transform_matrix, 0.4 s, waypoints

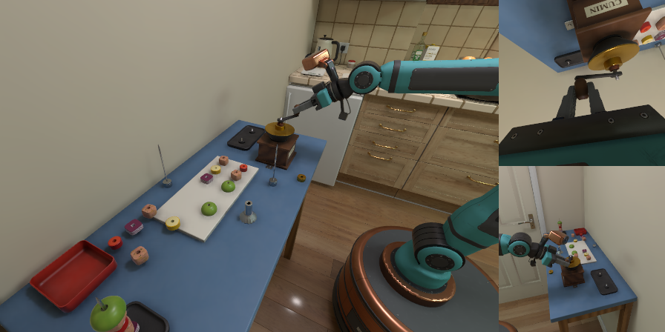R 656 -69 177, 80 -8 -59, 12 99 3, 22. Camera 572 711 475, 25 -77 -59, -94 -33 3
matrix: -0.582 0.119 0.805 0.656 0.095 0.992 -0.078 -0.069 -0.808 0.031 -0.588 0.177; gripper: 0.022

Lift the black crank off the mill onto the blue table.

matrix: -0.594 0.120 0.796 0.649 0.074 0.993 -0.095 -0.065 -0.801 0.002 -0.598 0.233; gripper: 0.000
